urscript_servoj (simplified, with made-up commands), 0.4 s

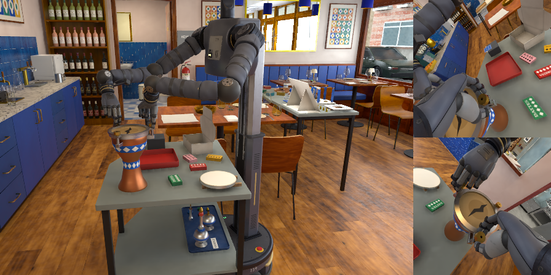R joints 55 9 -43 50 73 -78 -69, 621 -43 295, 0 0 -100, 0 100 0, 19, tips 16 29 124, 24 64 125, 7 64 125, -10 42 56, -22 42 51. L joints 46 34 -58 92 82 -70 -51, 487 78 295, 1 0 -100, 6 100 0, 29, tips 15 -25 124, 23 -69 125, 6 -69 125, -10 -40 65, -21 -39 59. Torso joints 929. Base. Camera 921 1419 666, -45 -84 -30, -88 47 0
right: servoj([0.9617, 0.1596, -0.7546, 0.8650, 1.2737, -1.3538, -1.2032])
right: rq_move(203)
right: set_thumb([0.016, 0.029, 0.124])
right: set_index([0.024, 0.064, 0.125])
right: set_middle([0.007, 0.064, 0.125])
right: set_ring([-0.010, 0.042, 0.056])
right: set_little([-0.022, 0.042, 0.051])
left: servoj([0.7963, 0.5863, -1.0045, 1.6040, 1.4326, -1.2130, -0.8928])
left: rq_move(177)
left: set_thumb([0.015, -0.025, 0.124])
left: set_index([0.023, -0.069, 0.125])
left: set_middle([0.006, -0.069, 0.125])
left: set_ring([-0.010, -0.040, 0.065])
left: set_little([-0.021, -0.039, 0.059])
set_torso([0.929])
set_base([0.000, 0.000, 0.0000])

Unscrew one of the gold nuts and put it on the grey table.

right: rq_move(244)
right: set_thumb([0.018, 0.046, 0.119])
right: set_index([0.022, 0.054, 0.122])
right: set_middle([0.006, 0.057, 0.123])
right: set_ring([-0.011, 0.043, 0.056])
right: set_little([-0.021, 0.041, 0.052])
left: servoj([0.8555, 0.5249, -1.0263, 1.4849, 1.5396, -1.3493, -1.1590])
left: rq_move(206)
left: set_thumb([0.016, -0.032, 0.123])
left: set_index([0.023, -0.065, 0.125])
left: set_middle([0.006, -0.063, 0.124])
left: set_ring([-0.010, -0.040, 0.066])
left: set_little([-0.021, -0.039, 0.060])
set_base([0.000, 0.000, 0.0001])
